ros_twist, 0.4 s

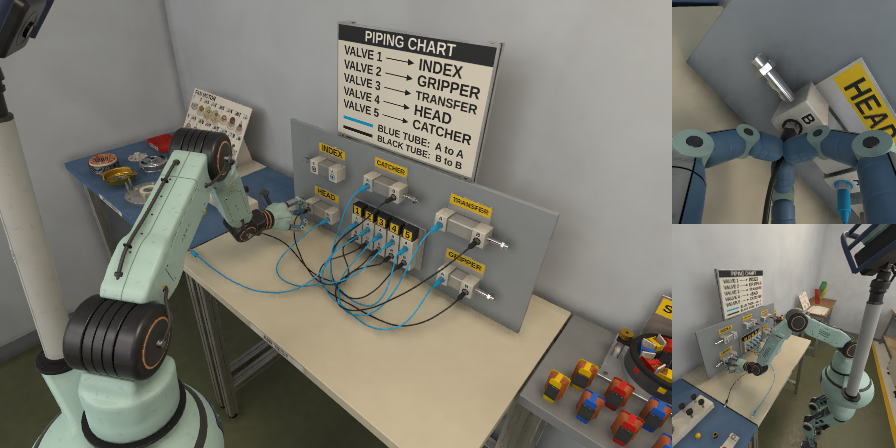R 644 321 79, 96 5 -28, 14 -93 33, 3, tips 0 -9 131, 7 4 130, -11 5 131. Base. Camera -125 -561 799, 61 58 -55, 69 -72 0

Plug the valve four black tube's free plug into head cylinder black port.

twist: {linear: {x: -0.020, y: 0.000, z: 0.004}, angular: {x: 0.00, y: 0.00, z: 0.00}}
gripper: {position: 0.000}
thumb: {thumb_x: 0.000, thumb_y: 0.000, thumb_z: 0.000}
index: {index_x: 0.000, index_y: 0.000, index_z: 0.000}
middle: {middle_x: 0.000, middle_y: 0.000, middle_z: 0.000}
cmd_vel: {linear: {x: 0.001, y: 0.000}, angular: {z: -0.003}}
